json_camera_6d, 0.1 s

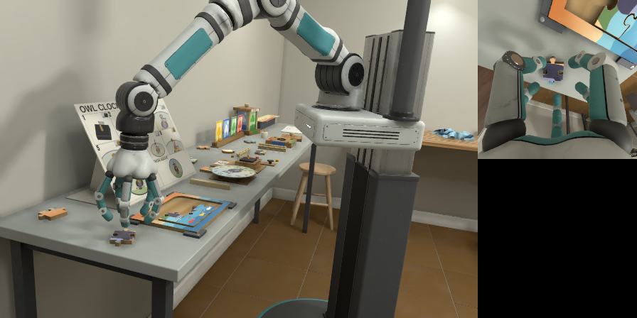R -240 121 859, -11 97 19, 65 22 -73, 69, tips 0 -42 146, 40 -13 146, 25 34 146, -25 34 147, -40 -13 147. Base. Camera 388, 6 -97 -23
{"arm": {"position": [-0.240, 0.121, 0.859], "rotation": [0.754, -0.045, 0.656, 0.648, 0.220, -0.730], "gripper": 0.069, "thumb": [0.000, -0.042, 0.146], "index": [0.040, -0.013, 0.146], "middle": [0.025, 0.034, 0.146], "ring": [-0.025, 0.034, 0.147], "little": [-0.040, -0.013, 0.147]}, "base": [0.000, 0.000, 0.000]}

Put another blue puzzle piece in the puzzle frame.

{"arm": {"position": [-0.246, 0.130, 0.854], "rotation": [0.527, -0.147, 0.837, 0.846, 0.181, -0.501], "gripper": 0.069, "thumb": [0.000, -0.042, 0.146], "index": [0.040, -0.013, 0.146], "middle": [0.025, 0.034, 0.146], "ring": [-0.025, 0.034, 0.146], "little": [-0.041, -0.013, 0.146]}, "base": [0.000, 0.000, 0.000]}
